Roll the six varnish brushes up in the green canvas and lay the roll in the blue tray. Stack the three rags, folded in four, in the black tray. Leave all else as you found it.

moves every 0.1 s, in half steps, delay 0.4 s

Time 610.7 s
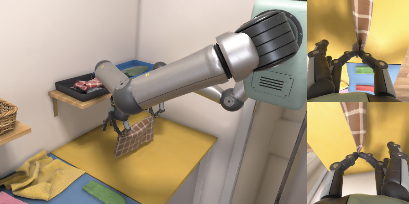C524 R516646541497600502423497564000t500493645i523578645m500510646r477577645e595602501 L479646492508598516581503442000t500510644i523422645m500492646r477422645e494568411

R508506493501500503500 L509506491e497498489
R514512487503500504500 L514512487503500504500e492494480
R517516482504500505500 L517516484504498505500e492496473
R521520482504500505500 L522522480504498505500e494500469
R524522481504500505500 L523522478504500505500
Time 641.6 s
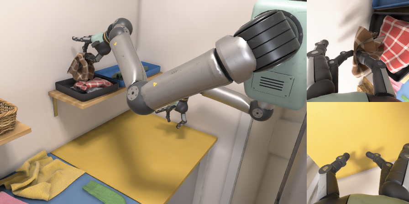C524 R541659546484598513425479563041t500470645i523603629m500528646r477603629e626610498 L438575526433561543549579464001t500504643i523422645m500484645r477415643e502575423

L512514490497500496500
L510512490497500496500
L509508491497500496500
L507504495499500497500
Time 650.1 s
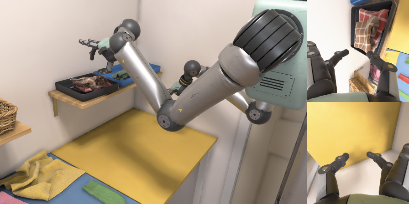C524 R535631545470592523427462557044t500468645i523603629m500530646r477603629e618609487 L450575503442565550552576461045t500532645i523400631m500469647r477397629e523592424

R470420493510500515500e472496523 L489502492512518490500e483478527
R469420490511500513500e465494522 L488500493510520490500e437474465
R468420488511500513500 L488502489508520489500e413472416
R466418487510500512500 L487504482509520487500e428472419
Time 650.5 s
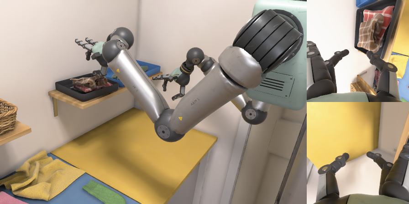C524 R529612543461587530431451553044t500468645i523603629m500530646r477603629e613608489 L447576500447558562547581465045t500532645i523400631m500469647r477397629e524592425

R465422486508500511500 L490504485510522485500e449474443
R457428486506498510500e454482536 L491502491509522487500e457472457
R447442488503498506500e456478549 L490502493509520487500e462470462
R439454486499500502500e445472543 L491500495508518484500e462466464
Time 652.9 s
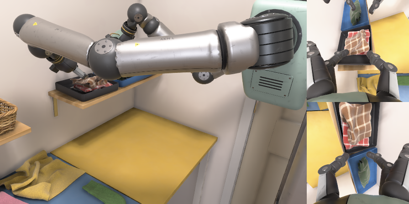C524 R463576523456588520430453553044t500468645i523603629m500530646r477603629e562575506 L437580494528556578573541445045t500532645i523400631m500469647r477397629e481541402

R505498503 L511498501
R507498504 L512498502
hold
hold
hold
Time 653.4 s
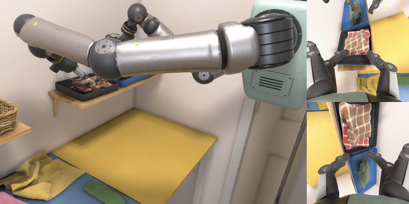C524 R463577523456588520430453553044t500468645i523603629m500530646r477603629e562575506 L438580494528556578573541445045t500532645i523400631m500469647r477397629e481541402

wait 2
Re502500510
R503498499498500499500t500502500m500498500 L509498500t500497500i500498498m500504500
R501504498497500496500t500504500m500495500 L511502501503498504500m500504499
R496510495496500495500 L513506500504498509500t500491498i500500499m500514497r500502502e503524468
R490518493493500492500t500504500m500496500 L520514497509498514500t500498500i500497497m500502500r500500499e505536448
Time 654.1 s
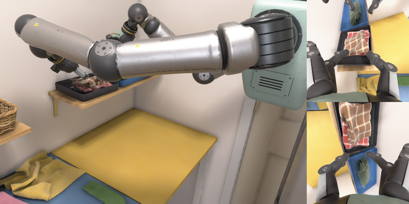C524 R464577523456588520430453553044t500468645i523603629m500530646r477603629e563576506 L438581494528556578573541445045t500532645i523400631m500469647r477397629e481542401

R485522490490500488500t500501500m500499500 L526516498511498517500t500495499i500497497m500507499r500501500e513544441
R481526488490500485500t500507499i500498501m500490498r500499501 L530520500512498520500t500501500m500496501r500498498e518544441
R481528490489500487500t500502500i500499500m500498500r500500499 L529518502514500521500
R484528492490500490500t500504499i500499500m500494499r500499500 L525520504511500517500t500502501r500496496
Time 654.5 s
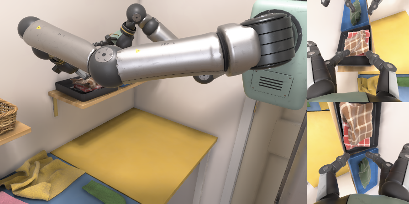C524 R463579523459590518428456555037t500471645i523603629m500526646r477603629e561574506 L439582495525556579571545446033t500527644i523402633m500477646r477398630e482547393

R489524494493500492500t500500501i500502499m500503501r500501499 L519518508510498512500r500496496
R496522500i500501500r500504496 L513516509505498507500
R497520501i500501500r500504496 L510514512r500498498
R500518500 L508514515
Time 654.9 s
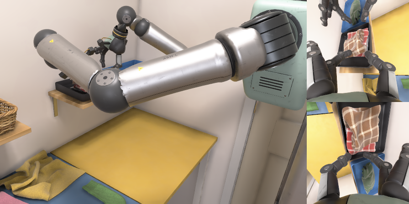C524 R458585520469594510425469558028t500475644i523601630m500521646r477601630e556568505 L444587495516551584564560451034t500527644i523402633m500476646r477400631e487557382

R501516503r500504497 L506514514
R501516503 L502512513
R502514501 L503510511
R502508501r500501499 L505506507r500497498
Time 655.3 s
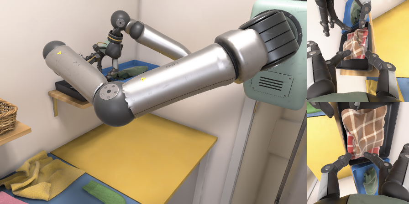C524 R456590519472596509424472558030t500475645i523603629m500523646r477600632e556567505 L446590497513549586561564454036t500528645i523402633m500475646r477401632e488560381

R502504501 L505504503
Lr500496496
L504498500
Lr500498498
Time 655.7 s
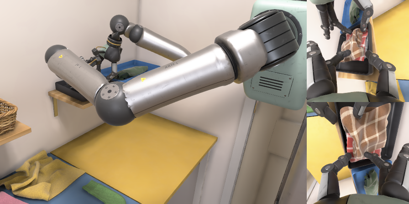C524 R455594520472596509424472558031t500475645i523603629m500523646r477603629e557568506 L446593500513549586561564454036t500528645i523402633m500475646r477401633e488561383

hold
hold
hold
L502496501
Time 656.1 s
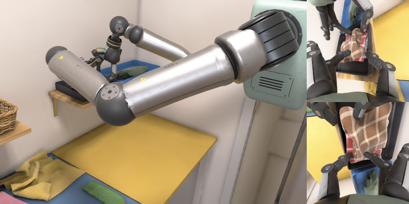C524 R455595520472595509424472558031t500475645i523603629m500523646r477603629e557567506 L446594500513549586561564454036t500528645i523402633m500475646r477398630e488561384

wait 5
Rt500503500m500498500 Lt500497499m500501500
Rt500506499m500496500 Lt500494499m500504500
Rt500506500 Lt500494500
Rt500506500m500496500 Lm500504500
Rt500505500m500496500 Lt500496500m500504500
Rt500505500m500496500 Lt500495500m500504500
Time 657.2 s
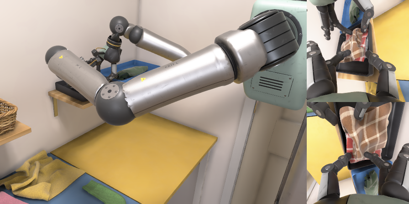C524 R455595520472595509424472558029t500476645i523603629m500522646r477603629e557567506 L446594500513549586561564454035t500527645i523402633m500475646r477397629e488561384

Rt500505500m500496500 Lt500495500m500504500
Rt500505500m500496500 Lt500495500m500504500
Rt500505500m500495500 Lt500495500m500504500
Rt500505500 Lt500495500m500504500
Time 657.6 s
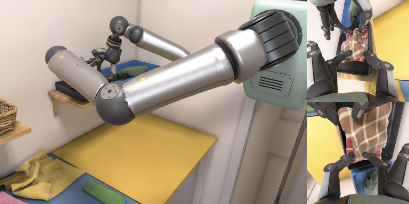C524 R455595520472595509424472558018t500482645i523603629m500518646r477603629e557567506 L446594500513549586561564454025t500522645i523402633m500480646r477397629e488561384

Rt500505500m500495500 Lt500495500m500504500
Rt500505500m500495500 Lt500495500m500504500
Rt500506500m500494500 Lt500495500m500504500
Rt500506499m500494499 Lt500495500m500505500
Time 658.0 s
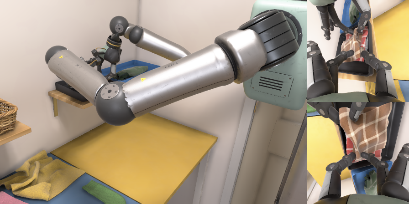C524 R455595520472595509424472558009t500487645i523603629m500514647r477603629e557567506 L446594500513549586561564454015t500516645i523402633m500484646r477397629e488561384

Rt500506499m500493499 Lt500495500m500505500
Rt500507499m500492499 Lt500495500m500505500
Rt500506497m500489495r500499501 Lt500495500m500506500
Rt500515493i500497503m500476488r500495504 Lt500494499m500507499
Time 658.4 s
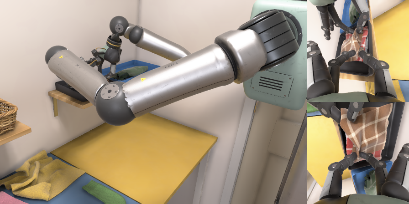C524 R455595520472595509424472558002t500491646i523603629m500511648r477603629e557567506 L446594500513549586561564454005t500511645i523402633m500488646r477397629e488561384

Rt500523487i500494505m500466479r500494505 Lt500493499m500508499
Rt500524486i500492506m500464478r500494505 Lt500492496m500512494r500501501
Ri500493505r500494505 Lt500483492i500499499m500525487r500505504
Ri500494505r500494505 Lt500476486i500502502m500535478r500506505
Ri500493504r500493505 Lt500475486i500505504m500536478r500506505
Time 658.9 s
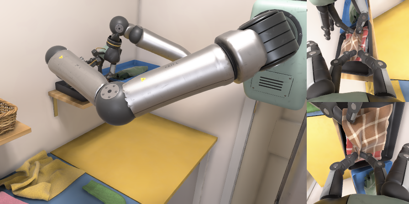C524 R455595520472595509424472558000t500492646i523601630m500510648r477600631e557567506 L446594500513549586561564454001t500509646i523402633m500490648r477397629e488561384

Ri500493504r500493505 Li500506504r500506505
Ri500496503 Li500505504r500506505
Rr500495503 Li500505503r500507505
Rr500497502 Li500506504r500507504
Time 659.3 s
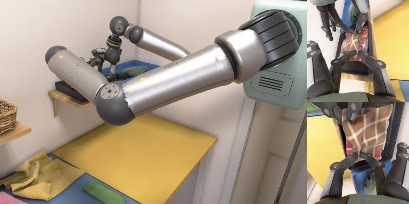C524 R455595520472595509424472558000t500493646i523594637m500510648r477594636e557567506 L446594500513549586561564454000t500508646i523404635m500490648r477402632e488561384

Li500504503r500507504
Rr500498501 Li500505503r500507504
Rr500499500 Li500502501r500507504
Li500499499r500507504
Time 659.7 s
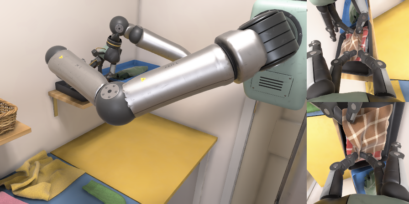C524 R455595520472595509424472558000t500493646i523588641m500510648r477587641e557568506 L446594500513549586561564454000t500508646i523410639m500490648r477409638e488561384

Rr500499500 Li500501500r500506503
Rr500497502 Li500502501
Rr500496502 Li500504502
Rr500496502 Li500504502r500502500
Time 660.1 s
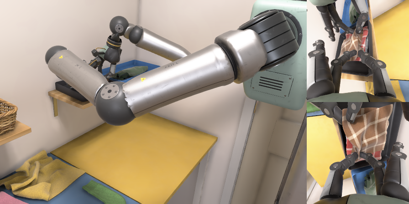C524 R455595520472595509424472558000t500493646i523589640m500510648r477585642e557568506 L446594500513549586561564454000t500508646i523415642m500490648r477417643e488561384

Rr500498501
Rr500498500 Li500503501
Rr500498500
Li500502501
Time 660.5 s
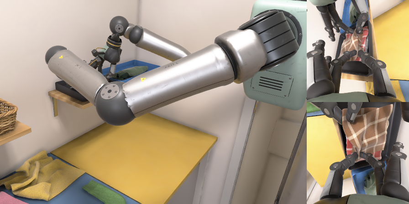C524 R455595520472595509424472558000t500493646i523589640m500510648r477581644e557567506 L446594500513549586561564454000t500508646i523417643m500490648r477422645e488561384

Rr500499501 Li500502501
R504494500 L502496501
R504490502501500503500 L501492503
R503486504503500506500 L500486504
R503484506505500507500r500499500 L499482506
R503480506507500508500 L496478507
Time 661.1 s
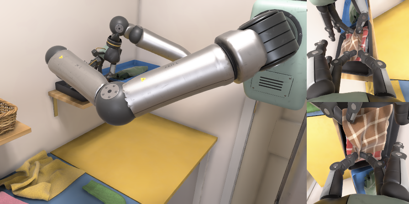C524 R455594520472595509424472558000t500493646i523589640m500510648r477579645e556567506 L446594500513549586561564454000t500508646i523421645m500490648r477423645e488561384

R501476507509500509500 L496476507502500501500
R500476509508500511500 L495476509501500503500
R497472510508500511500 L492474511501500503500
R496472512510500512500 L491472513503500504500
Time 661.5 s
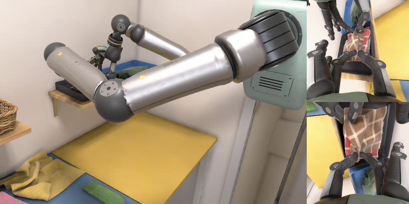C524 R455591521467593512425466557000t500493646i523589640m500510648r477577645e558569506 L444590501513549586561564454000t500508646i523422645m500490648r477423645e487559386

R495468513510500515500 L488470514503500504500
R495470513510500515500 L488470514503500504500
R495468513510500515500 L488470514503500504500
R493468514510500515500 L487468516504500505500
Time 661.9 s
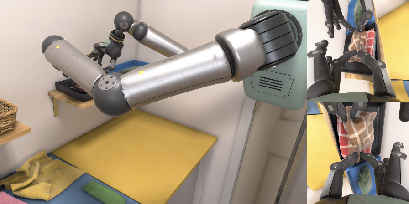C524 R453585523459589518428456554000t500493646i523589640m500510648r477577645e559570509 L442585503512548587560566455000t500508646i523422645m500490648r477423645e486557388

R491468513510500512500 L487468516503500506500
R490468515510500512500 L485468515
R490468515510500512500t500523487 L485466515503500504500
R490466515510500512500 L487466516504500505500
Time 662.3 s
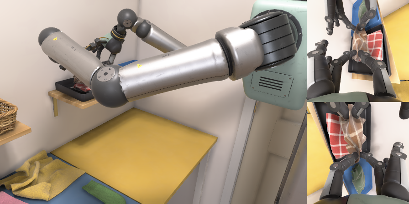C524 R451579526450583525434444550000t500493646i523589640m500511648r477577645e560571513 L438579507511546588558569456000t500508646i523422645m500490648r477423645e484553392

R493468514508500511500 L488468514504500505500
R492468511507500513500 L488468514503500504500
R493466512508500511500 L491466513502498505500
R494466511508500511500 L494464511503498506500
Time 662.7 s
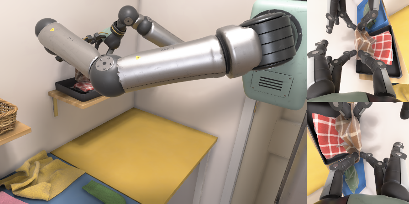C524 R447572529443576531439436546000t500493645i523589640m500511648r477577645e560569518 L434572510510545589556571458000t500508646i523422645m500490648r477423645e483548397

R496466507506500510500 L494466506504500505500
R497466505507500508500 L495466504503500504500
R497470505505500507500 L498470504503500504500
R500478504503500506500 L501478503503500504500
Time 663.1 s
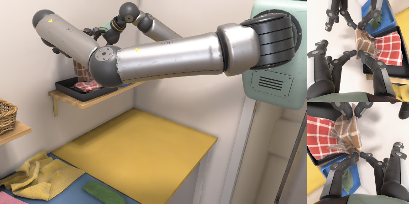C524 R445565531437569535445428542000t500493645i523589640m500511648r477577645e561566521 L431565513508543590554574460000t500508646i523422645m500490648r477423645e482544400

R503486504503500504500 L503486504
L504492502
hold
hold
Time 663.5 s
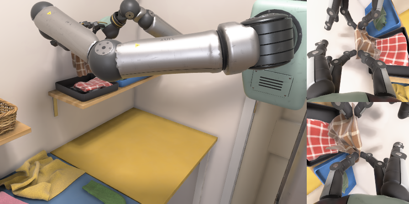C524 R443559532433565537448424540000t500493645i523589640m500511648r477577645e560564524 L429559514507541591552576461000t500508646i523422645m500490648r477423645e481541401

hold
hold
L507498499
hold
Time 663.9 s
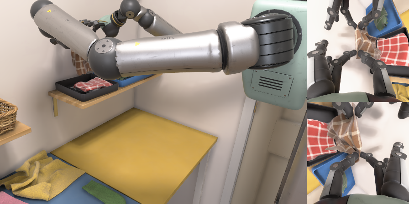C524 R443559533433564538449423539000t500493645i523589640m500511648r477577645e560564524 L429559514507541591551577461000t500508646i523422645m500490648r477423645e481541401

L505498498
hold
hold
hold
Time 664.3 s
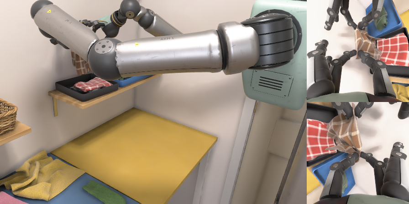C524 R443559533433564538449423539000t500493645i523589640m500511648r477577645e560564524 L429559514507541591551577461000t500508646i523422645m500490648r477423645e481541401

hold
hold
hold
hold
